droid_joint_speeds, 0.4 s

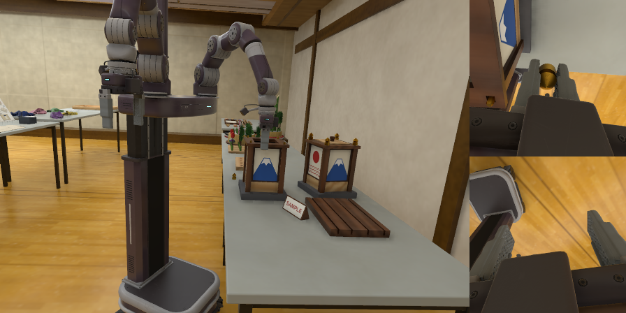R joints 60 27 2 118 0 33 -60, 239 -500 349, 0 0 -100, 0 -100 0, 94. L joints -27 41 25 80 0 34 51, 462 -15 243, 1 0 -100, 40 -92 1, 21. Torso joints 874. Base. Camera 846 -1058 443, -43 88 -22, 89 45 5

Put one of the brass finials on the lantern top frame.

[0.00, 0.00, 0.00, 0.00, 0.00, 0.00, 0.01, 0.00, 0.03, -0.65, 0.19, 0.65, 0.02, -0.21, 0.14, 1.00, 0.000, 0.000, 0.000, 0.000]
